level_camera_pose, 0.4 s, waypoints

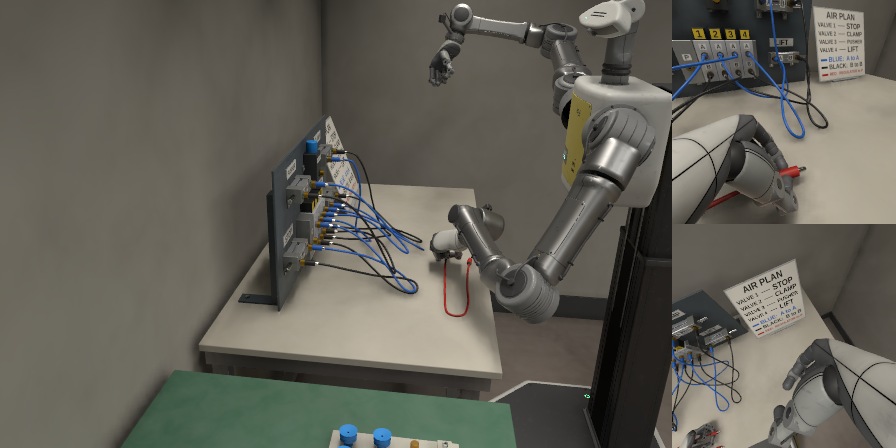R 357 294 2021, 0 66 -75, -51 64 57, 12, tips 16 31 122, 18 71 124, 7 47 80, -11 43 71. L 325 738 1587, 17 83 53, 96 0 -30, 0, tips 18 -38 121, 19 -61 123, 7 -48 69, -11 -45 61. Base. Camera 759, 0 37 93, 100 0 0
R589574755500566425449564557012t500500500i500500500m500500500r500500500 L581685647517583553596500470000t500500500i500500500m500500500r500500500 B500500500

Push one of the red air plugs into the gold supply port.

Rt500499500 L577665646510584553599496488000t501482493i504518490m500500499r500499499
